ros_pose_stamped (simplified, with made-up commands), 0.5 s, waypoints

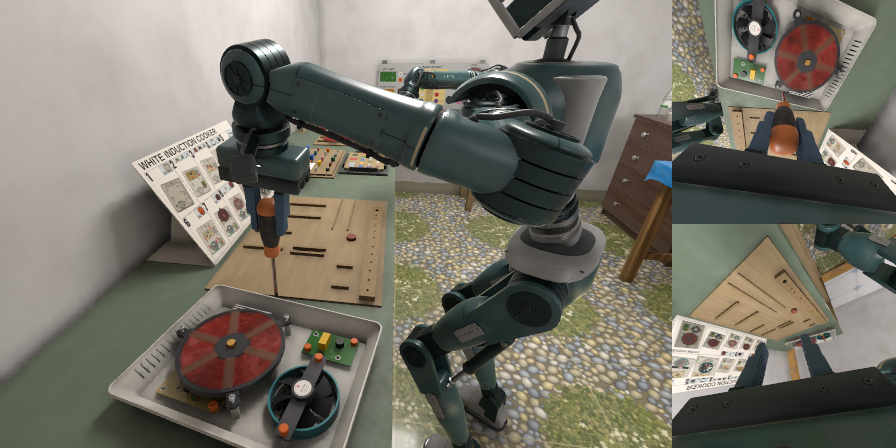R 444 -56 1022, -11 71 -70, -99 -15 -1, 46. L 203 605 1042, 15 -7 -99, 88 46 10, 29. Base. Camera -173 859 1275, 61 -64 -47, -73 -68 -1
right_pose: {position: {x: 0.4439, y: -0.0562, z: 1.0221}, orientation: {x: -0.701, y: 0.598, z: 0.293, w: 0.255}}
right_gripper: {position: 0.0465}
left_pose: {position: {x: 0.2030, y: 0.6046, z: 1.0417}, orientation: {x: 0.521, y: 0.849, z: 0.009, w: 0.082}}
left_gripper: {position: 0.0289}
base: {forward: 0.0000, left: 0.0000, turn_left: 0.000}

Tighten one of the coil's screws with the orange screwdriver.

right_pose: {position: {x: 0.4439, y: -0.0563, z: 1.0221}, orientation: {x: -0.701, y: 0.598, z: 0.294, w: 0.255}}
left_pose: {position: {x: 0.1910, y: 0.6336, z: 1.0435}, orientation: {x: 0.483, y: 0.874, z: 0.009, w: 0.062}}
left_gripper: {position: 0.0158}
